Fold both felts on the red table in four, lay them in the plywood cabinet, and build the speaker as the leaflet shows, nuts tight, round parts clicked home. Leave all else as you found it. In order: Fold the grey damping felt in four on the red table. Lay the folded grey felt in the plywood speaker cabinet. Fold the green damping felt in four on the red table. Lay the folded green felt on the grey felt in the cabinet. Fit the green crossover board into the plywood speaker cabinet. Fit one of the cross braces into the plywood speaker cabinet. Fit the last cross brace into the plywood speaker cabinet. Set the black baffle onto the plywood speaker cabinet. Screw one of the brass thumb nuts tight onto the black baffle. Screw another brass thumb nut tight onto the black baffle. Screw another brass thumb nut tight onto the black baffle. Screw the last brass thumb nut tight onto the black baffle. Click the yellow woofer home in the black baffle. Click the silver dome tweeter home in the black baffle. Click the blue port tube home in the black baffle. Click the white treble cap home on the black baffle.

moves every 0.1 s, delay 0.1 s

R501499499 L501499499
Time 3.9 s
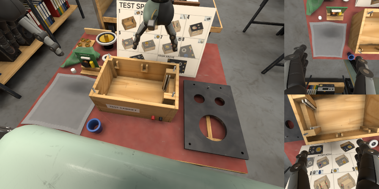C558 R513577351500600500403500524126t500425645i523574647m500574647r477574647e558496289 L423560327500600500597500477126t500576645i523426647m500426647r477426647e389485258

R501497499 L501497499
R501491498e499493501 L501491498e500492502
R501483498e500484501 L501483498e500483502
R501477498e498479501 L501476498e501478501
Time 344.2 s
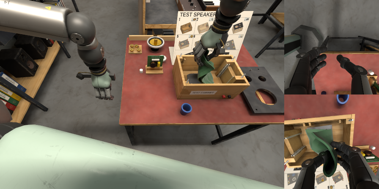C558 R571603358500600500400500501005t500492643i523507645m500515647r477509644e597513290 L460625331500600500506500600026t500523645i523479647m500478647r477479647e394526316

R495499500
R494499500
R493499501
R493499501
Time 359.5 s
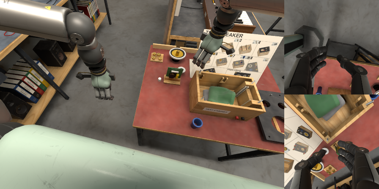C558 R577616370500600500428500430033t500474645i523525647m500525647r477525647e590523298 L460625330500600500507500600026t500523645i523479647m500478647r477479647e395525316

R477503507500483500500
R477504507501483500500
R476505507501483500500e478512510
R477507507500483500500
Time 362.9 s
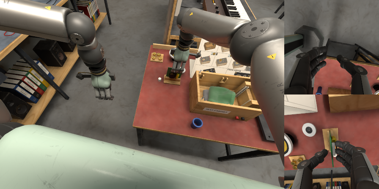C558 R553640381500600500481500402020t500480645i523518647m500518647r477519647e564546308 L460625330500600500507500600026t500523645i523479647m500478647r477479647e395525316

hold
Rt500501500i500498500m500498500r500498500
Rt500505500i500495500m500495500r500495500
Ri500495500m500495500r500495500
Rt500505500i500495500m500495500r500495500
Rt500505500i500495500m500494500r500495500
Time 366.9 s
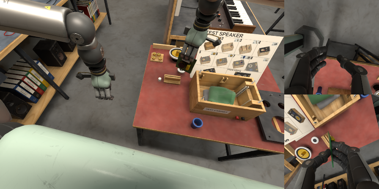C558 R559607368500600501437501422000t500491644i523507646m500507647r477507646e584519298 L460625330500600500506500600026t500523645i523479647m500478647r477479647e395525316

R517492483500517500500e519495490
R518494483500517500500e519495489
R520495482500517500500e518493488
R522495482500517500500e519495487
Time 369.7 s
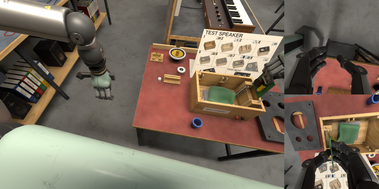C558 R641607335500600500402500519000t500491644i523507646m500507647r477507646e627520263 L460625331500600500506500600026t500523645i523479647m500478647r477479647e394525316

hold
R499498499
hold
hold
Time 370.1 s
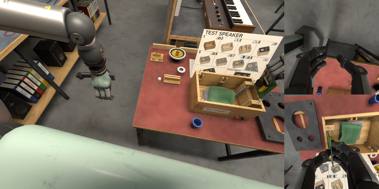C558 R643607335501600500402501519000t500491644i523507646m500507647r477507646e628520263 L460625331500600500506500600026t500523645i523479647m500478647r477479647e394525316

hold
R498499499
R498499500
R498499500
hold
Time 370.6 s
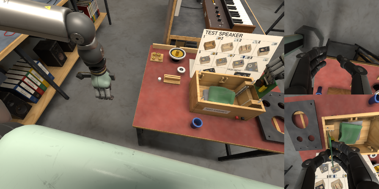C558 R643607335501600500402501519000t500491644i523507646m500507647r477507646e628520263 L460625331500600500506500600026t500523645i523479647m500478647r477479647e394525316

hold
hold
R498499499
R496500499
R494500499
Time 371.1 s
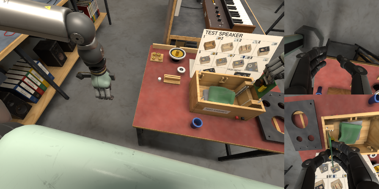C558 R642608335501600500402501519000t500491644i523507646m500507647r477507646e628520263 L460625331500600500507500600026t500523645i523479647m500478647r477479647e394525316

R493500500
R493500500
R493500500
R494500500
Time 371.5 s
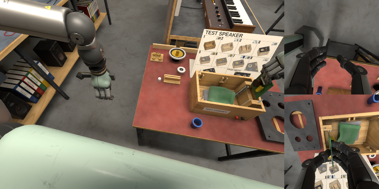C558 R640608336501600500402501519000t500491644i523507646m500507647r477507646e628520263 L460625331500600500507500600026t500523645i523479647m500478647r477479647e394525316

R496500500t500522487m500484492
R497499499
hold
hold
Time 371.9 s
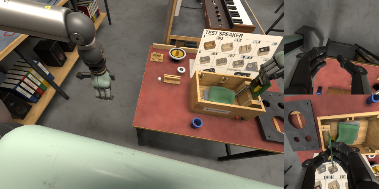C558 R638609336501600500402501519000t500491644i523507646m500507646r477507646e628520264 L460625331500600500506500600026t500523645i523479647m500478647r477479647e394525316

hold
R500500500
R500501500
R499502500
R499503500
R500504499
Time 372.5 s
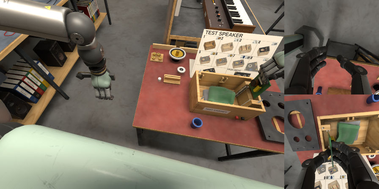C558 R638609336501600500402501519000t500491644i523507646m500507646r477507646e628521264 L460625331500600500506500600026t500523645i523479647m500478647r477479647e394525316

R500504499
R499504499
R499504499
R499504498
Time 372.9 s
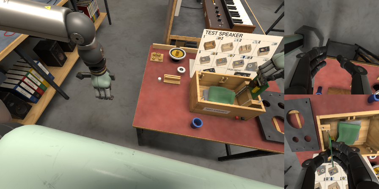C558 R638612336501600500402501519000t500491644i523507646m500507646r477507646e628522265 L460625331500600500507500600026t500523645i523479647m500478647r477479647e394525316

R499503498
R499503499
R499504499
R500504499
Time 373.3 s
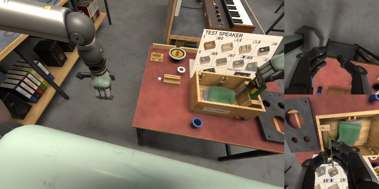C558 R638614336501600500402501519000t500491644i523507646m500507646r477507646e628523265 L460625331500600500506500600026t500523645i523479647m500478647r477479647e394525316

R500504499
R500503499
hold
R499500498
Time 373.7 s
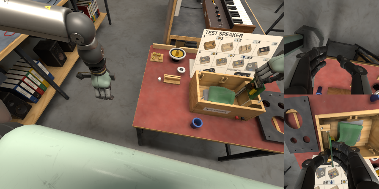C558 R639616336501600500402501519000t500491644i523507646m500507646r477507646e628524265 L460625331500600500506500600026t500523645i523479647m500478647r477479647e394525316

hold
hold
hold
R500499499
R501500499
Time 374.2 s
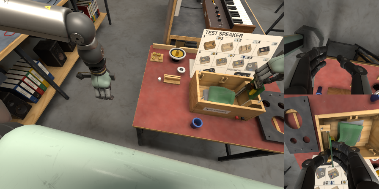C558 R639617336501600500402501519000t500491644i523507646m500507646r477507646e629524265 L460625331500600500507500600026t500523645i523479647m500478647r477479647e394525316

R502502498
R503503498
R503504498
R503505498
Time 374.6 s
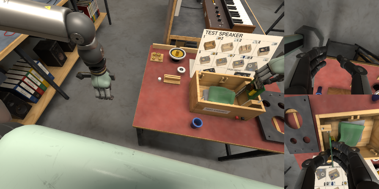C558 R640618336501600500402501519000t500491644i523507646m500507646r477507646e629525265 L460625331500600500506500600026t500523645i523479647m500478647r477479647e394525316

R502506498
R502506499
R502506499
R501506499
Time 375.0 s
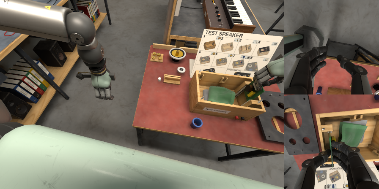C558 R641621336500600500402500519000t500491644i523507646m500507646r477507646e629527265 L460625331500600500507500600026t500523645i523479647m500478647r477479647e394525316

R501507498
R501508498e501510504
R500509499500500498500
R499509499500500495500
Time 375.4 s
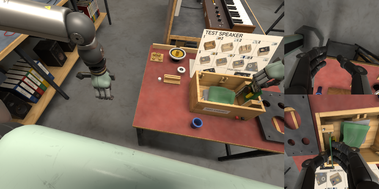C558 R642625336501600500402501519000t500491644i523507646m500507646r477507646e630529265 L460625331500600500507500600026t500523645i523479647m500478647r477479647e394525316

R498509499499500493500
R498509499499500493500
R499510499499500493500
R499510499499500493500
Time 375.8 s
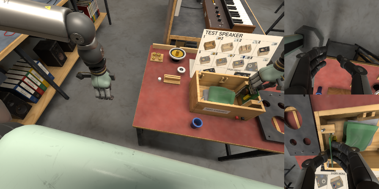C558 R642630336510600498402510519000t500491644i523506646m500506646r477507646e629531267 L460625331500600500506500600026t500523645i523479647m500478647r477479647e394525316

R499508499499500494500
R499507499499500494500
R499508499499500494500
R499507499499500495500
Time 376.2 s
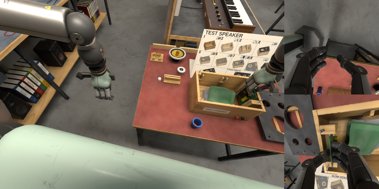C558 R641634336519598497404519518000t500490644i523506646m500506646r477507646e628532270 L460625331500600500506500600026t500523645i523479647m500478647r477479647e394525316

R500506499499500495500
R500506499499500494500
R499505498500500495500
R500503498500500497500i500489495
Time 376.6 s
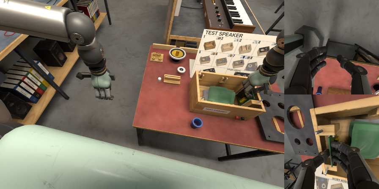C558 R641637336526597495405526518000t500490645i523506646m500506646r477506646e626534273 L460625330500600500507500600026t500523645i523479647m500478647r477479647e394525316

hold
R500499499
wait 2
Rt500501500i500506499m500506499r500506499
Rt500501500
Rt500501500i500506499m500506499r500506499
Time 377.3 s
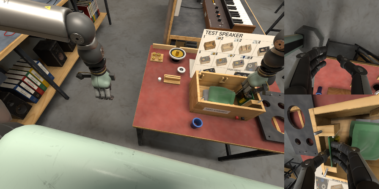C558 R642638336527596495406527518000t500489645i523507645m500507646r477507646e626534274 L460625330500600500507500600026t500523645i523479647m500478647r477479647e394525316

Ri500507499m500507499r500507499
Ri500507501m500507501r500507501
Ri500505502m500505502r500504502
Rt500499500i500502502r500502502
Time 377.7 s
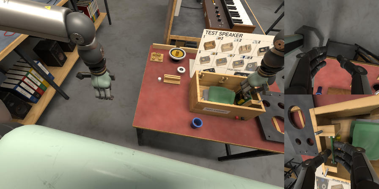C558 R642638336527596495406528518008t500490645i523516644m500516645r477516645e626534274 L460625331500600500506500600026t500523645i523479647m500478647r477479647e394525316

hold
hold
R499497499
R499494499
R499493499
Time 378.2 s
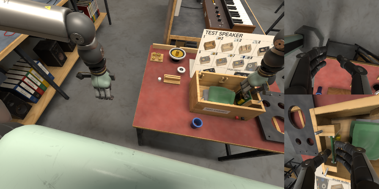C558 R641637336527596495406528518011t500489645i523518646m500518647r477518646e625534274 L460625330500600500506500600026t500523645i523479647m500478647r477479647e394525316

R499494499
R496496499
R493498500
R494499500
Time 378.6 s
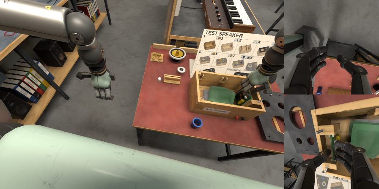C558 R640635336527596495406528518011t500489645i523518646m500518647r477518646e625533274 L460625331500600500507500600026t500523645i523479647m500478647r477479647e394525316

R497500499
R499502499
R499503499
R500504499
